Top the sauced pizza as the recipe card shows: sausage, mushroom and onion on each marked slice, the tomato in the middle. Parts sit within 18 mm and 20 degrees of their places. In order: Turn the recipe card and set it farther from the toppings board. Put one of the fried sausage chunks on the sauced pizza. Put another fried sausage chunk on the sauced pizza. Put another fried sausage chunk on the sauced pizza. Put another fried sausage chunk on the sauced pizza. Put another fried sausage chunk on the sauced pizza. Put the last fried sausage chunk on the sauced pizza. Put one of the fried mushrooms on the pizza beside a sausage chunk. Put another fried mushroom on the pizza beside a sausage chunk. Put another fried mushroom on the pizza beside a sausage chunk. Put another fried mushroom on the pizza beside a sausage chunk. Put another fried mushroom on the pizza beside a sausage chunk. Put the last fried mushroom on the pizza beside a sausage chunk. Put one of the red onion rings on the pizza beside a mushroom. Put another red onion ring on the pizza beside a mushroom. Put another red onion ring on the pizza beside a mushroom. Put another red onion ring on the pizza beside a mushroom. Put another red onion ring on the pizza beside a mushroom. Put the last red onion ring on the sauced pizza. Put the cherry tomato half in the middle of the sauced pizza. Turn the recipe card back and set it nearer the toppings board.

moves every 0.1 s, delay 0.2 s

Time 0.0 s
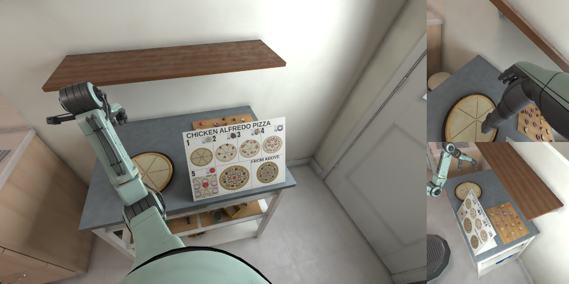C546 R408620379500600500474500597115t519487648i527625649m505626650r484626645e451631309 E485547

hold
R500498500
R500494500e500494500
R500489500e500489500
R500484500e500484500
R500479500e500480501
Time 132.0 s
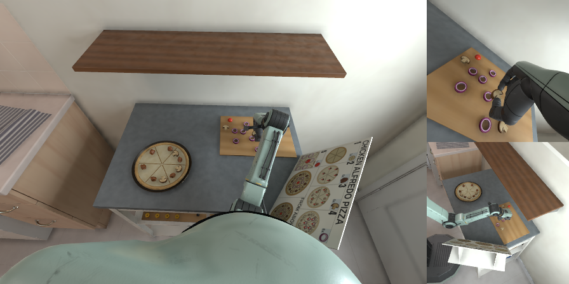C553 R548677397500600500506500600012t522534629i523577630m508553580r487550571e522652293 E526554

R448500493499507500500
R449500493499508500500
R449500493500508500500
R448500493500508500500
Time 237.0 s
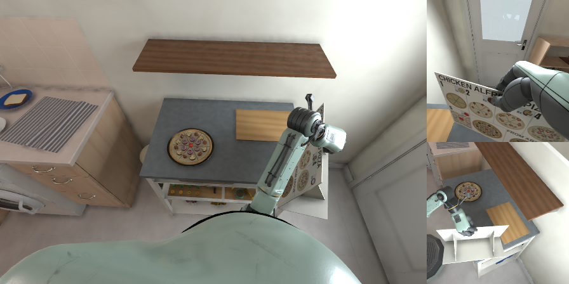C553 R603644364516587547595500468000t519544648i527562650m505561648r483558645e530653288 E526554

R493499488500484500500
R493499489501485500500
R492499491500485500500
R492499492500484500500
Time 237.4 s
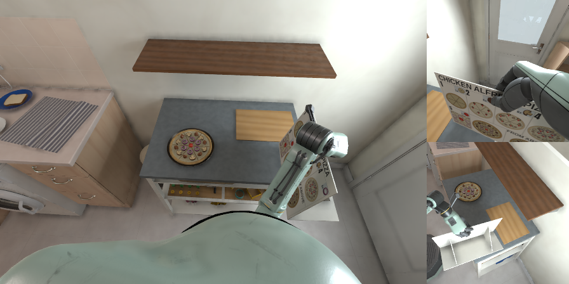C553 R599644359504587549600500492000t519544648i527562650m506560648r484558645e529656280 E526554

R492499493500484501500
R491499495500484501500
R491499496500485500500
R491500497500485500500
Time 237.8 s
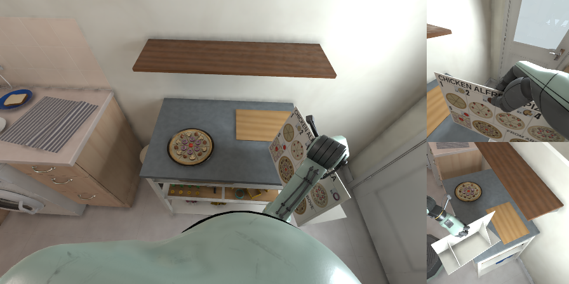C553 R595644355492587549599500516000t519544648i527562650m506560648r484558645e530658274 E526554

R491499499500484500500
R491499500500484500500
R491499501500485501500
R490499502500485501500
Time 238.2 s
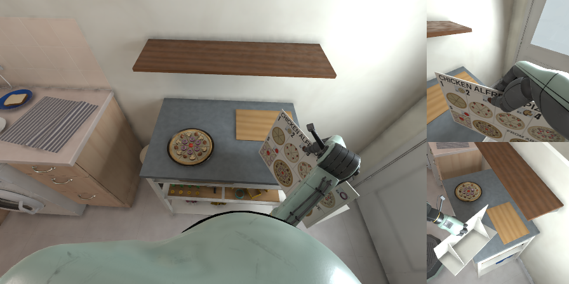C553 R591644354481587546592500540000t519544648i527562650m506560648r484558645e531658272 E526554

R490499504500484500500
R490499505500484500500
R490499506500485500500
R489499507500485500500
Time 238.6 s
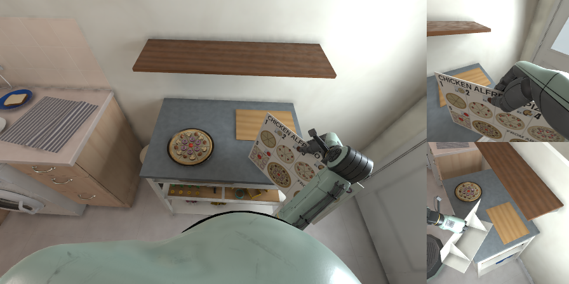C553 R586644355470587540580500560000t519544648i527562650m506560648r484558645e534657272 E526554

R489499508500484501500
R489498509501484501500
R489499510501484500500
R488499511500485500500
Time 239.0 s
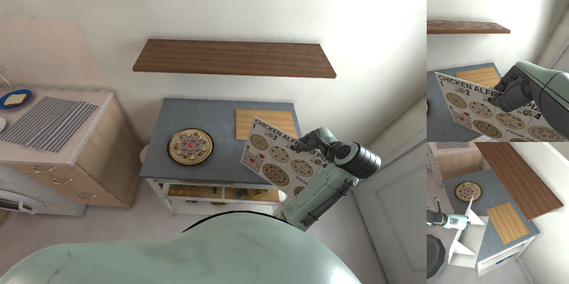C553 R580644358461587531563500578000t519544648i527562650m506560648r484558645e538655274 E526554

R488498512500485500500
R488499512500484500500
R488500512500485500500m500496498r500499500
R488502512500485500500
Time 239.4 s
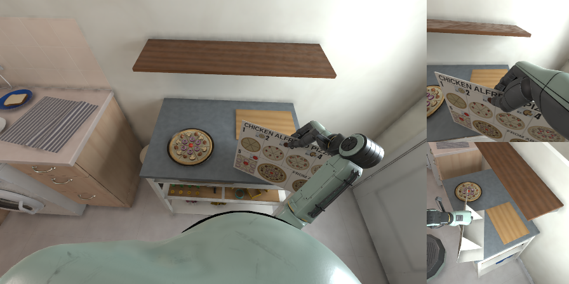C553 R575644362455587521542500591000t519544648i527562650m506560648r484558645e542652279 E526554

R489503511500486500500
R490504510500488500500
R492503508500490500500
R494503506500492500500
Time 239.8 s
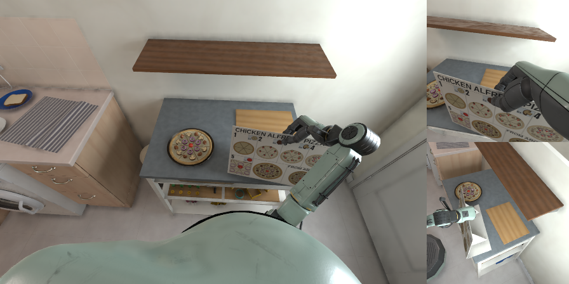C553 R570645367451587510520500598000t519544648i527561650m505560648r484559646e545649284 E526554

R496501504500495500500
R497502503501497500500r501497499
R498507501
R499513500
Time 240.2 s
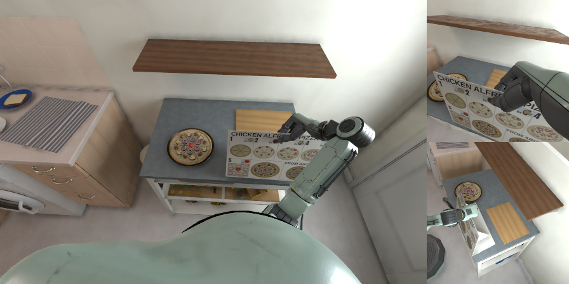C553 R567647370450587504508500600000t519544648i527561650m505560648r484559646e546647287 E526554

R500513499
R500511501
R501509510
R501508520
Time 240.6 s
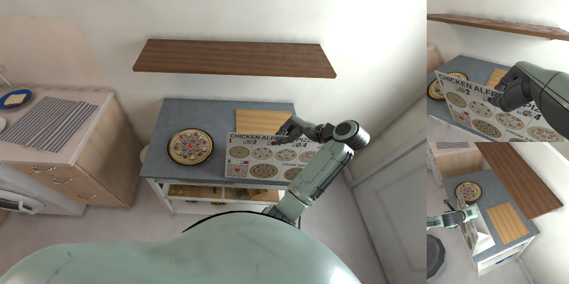C553 R566651370450587503506500600000t519544648i527561650m505560648r484558646e545648286 E526554

R502507529
R502508533
R502510534
R502512532
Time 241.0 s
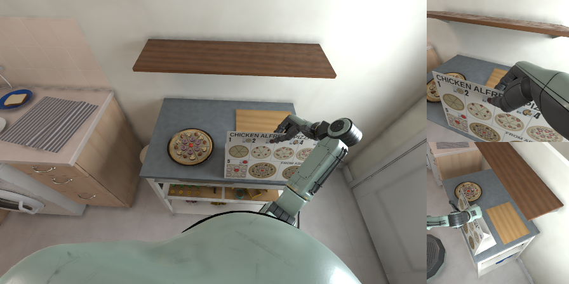C553 R567655378450587503506500600000t520544648i527562650m505560648r484558646e545646290 E526554

R502513528
R502512522t500513496i499490497m500498499r500500499
R501508512t500505499i500495499m500499500r500501500
Rt499500500i500497499m500501500
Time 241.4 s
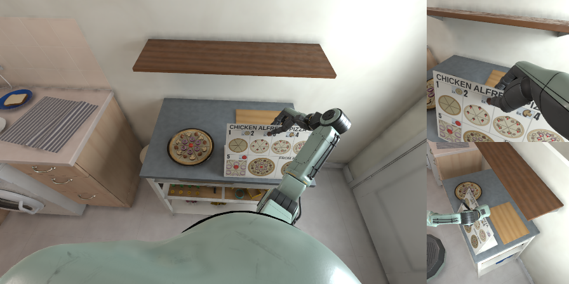C553 R568660392450586502506501600000t521543649i527564651m506559648r485556645e547641298 E526554

Ri500498499r500501501
Rt499501499i499496498m500502500r500502501
R500502499501500500500t499502499i500499499m500502500
Rt499500499i500500499m500504501r500504500
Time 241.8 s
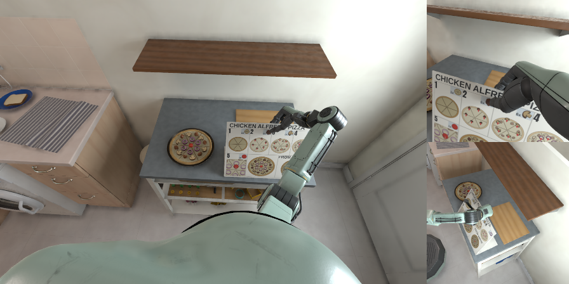C553 R568662396450587502506501600006t521539650i528568652m505560648r485557645e547639300 E526554

Rt498498499i500507499m500509501r500508500
Rt498494499i500509495m500513501r499518502
Rt498490499i500520495m500513501r500513500
Rt500489500i500518498m500514501r500513499
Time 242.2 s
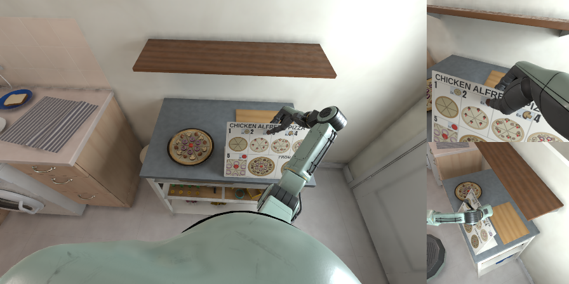C553 R568662396450587502506501600010t521537649i527568652m505565648r485562645e547639299 E526554

Rt500494501i500509502r500508499
Rt500499500i500499502r499509500
Rt500502500
hold
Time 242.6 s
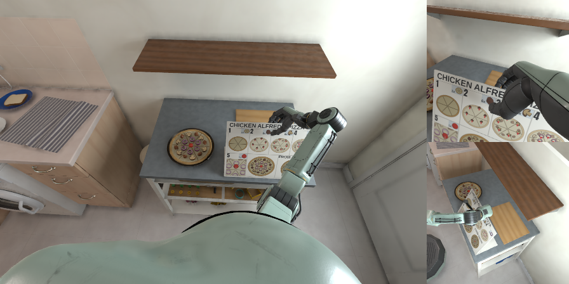C553 R568662395450587503506500600039t519526648i527587649m505582649r484579645e547640299 E526554

hold
R500491503t500498500i500502500m500503500r500502500
R500482506
R500476509t500495500i500506500m500506500r500505500
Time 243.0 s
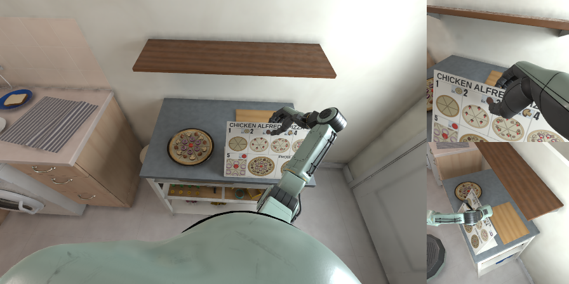C553 R568663395450587503506500600037t519528648i527584650m505583650r483585646e547640299 E526554

R500475510t500492500i500508500m500508500r500508500
R501473511i500507500
R501472508t500499500i500500501m500500501r500501500
R500466498t500498500i500501500m500501500r500501500
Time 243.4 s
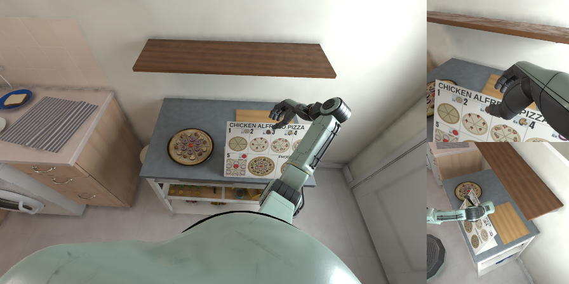C553 R568654398450587503506500600045t519525648i527588650m505588650r483588646e549636303 E526554

R499462487t500495500i500504500m500504500r500505500
R499470480t500491500i500509499m500509499r500509500
R499480478t500490500i500511500m500511500r500510500
R498486478t500489500i500511500m500511500r500511500
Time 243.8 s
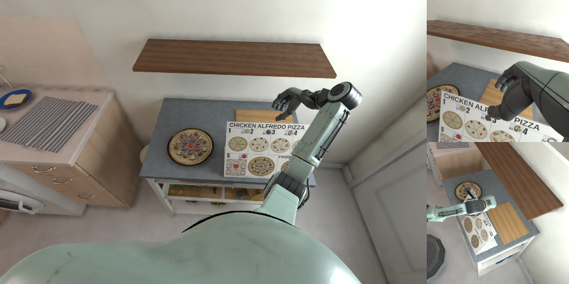C554 R568638398451587503506500600056t519519648i527593650m505593650r483594646e552631306 E526554

R498488478t500489500i500510500m500510500r500510500
R499492476i500507500m500507500
R498495473
R498496472
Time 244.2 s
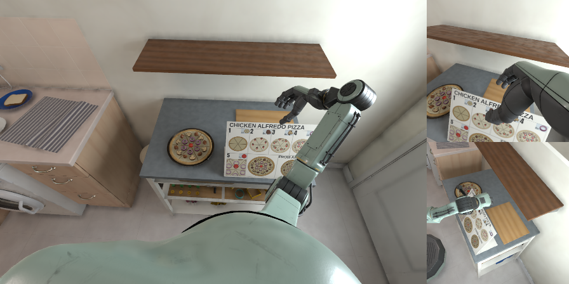C553 R567631389451587504507500600082t519506649i527607650m505607650r483608646e553634303 E526554

R498496472
R498498472
R499501473
R499501483
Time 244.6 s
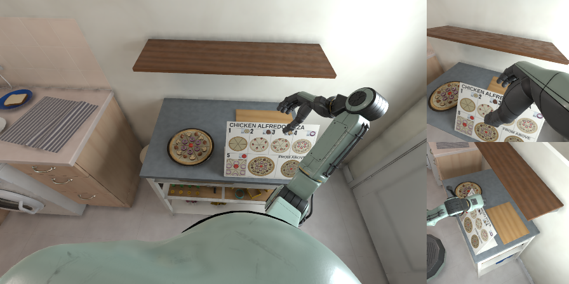C553 R567629377451587504507499600090t519502648i527611650m505611650r483611646e553638297 E526554

hold
hold
hold
hold
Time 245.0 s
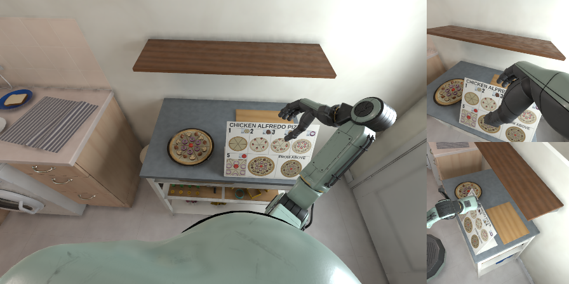C553 R566629369451587504507499600090t519502648i527611650m505611650r483611646e552641294 E526554

hold
hold
hold
hold
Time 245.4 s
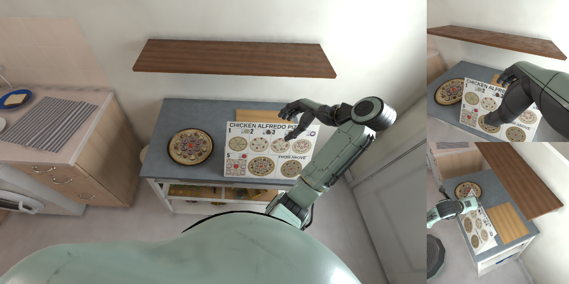C553 R566629369450587503506500600090t519502648i527611650m505611650r483611646e552640293 E526554

hold
hold
hold
hold
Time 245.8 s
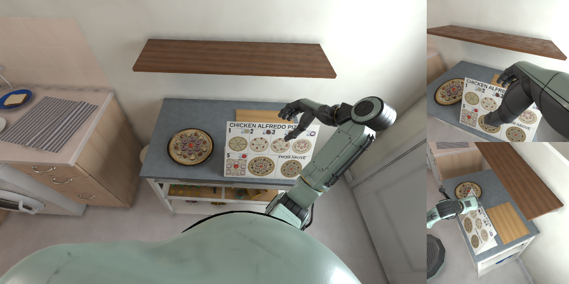C553 R566629369450587503506500600090t519502648i527611650m505611650r483611646e552640293 E526554

hold
hold
hold
hold
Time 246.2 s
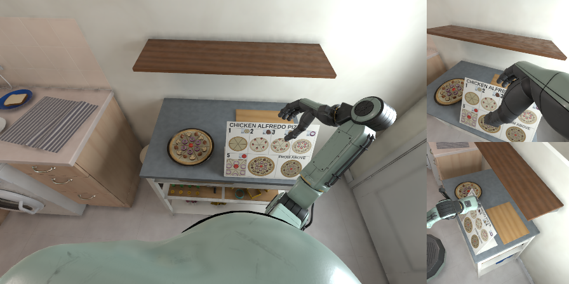C553 R566629369450587503506500600090t519502648i527611650m505611650r483611646e552640293 E526554

hold
hold
hold
hold
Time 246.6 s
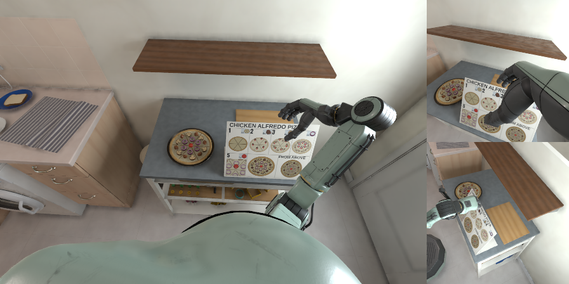C553 R566629369450587503506500600090t519502648i527611650m505611650r483611646e552640293 E526554

done
